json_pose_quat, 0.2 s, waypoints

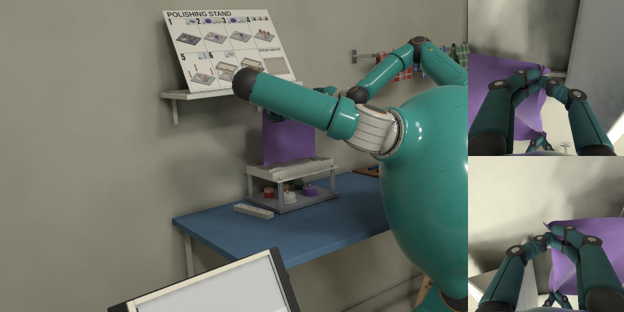R 604 -48 379, 100 1 -7, -7 -1 -100, 0, tips 0 5 143, 12 16 146, -12 12 145. L 603 139 374, 100 0 -8, 8 -1 100, 0, tips 0 -4 143, 12 -17 146, -12 -16 146. Base. Camera -725 1092 558, 84 -50 -21, -52 -85 -7
{"right": {"position": [0.604, -0.048, 0.379], "rotation": [0.482, -0.523, 0.513, -0.481], "gripper": 0.000, "thumb": [0.000, 0.005, 0.143], "index": [0.012, 0.016, 0.146], "middle": [-0.012, 0.012, 0.145]}, "left": {"position": [0.603, 0.139, 0.374], "rotation": [0.479, 0.522, 0.516, 0.483], "gripper": 0.000, "thumb": [0.000, -0.004, 0.143], "index": [0.012, -0.017, 0.146], "middle": [-0.012, -0.016, 0.146]}, "base": [0.000, 0.000, 0.000]}

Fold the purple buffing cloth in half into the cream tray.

{"right": {"position": [0.624, -0.048, 0.378], "rotation": [0.484, -0.523, 0.512, -0.480], "thumb": [0.000, 0.008, 0.141], "index": [0.012, 0.010, 0.144], "middle": [-0.012, 0.011, 0.144]}, "left": {"position": [0.623, 0.140, 0.372], "rotation": [0.477, 0.524, 0.515, 0.484], "thumb": [0.000, -0.008, 0.141], "index": [0.012, -0.013, 0.145], "middle": [-0.012, -0.011, 0.145]}}
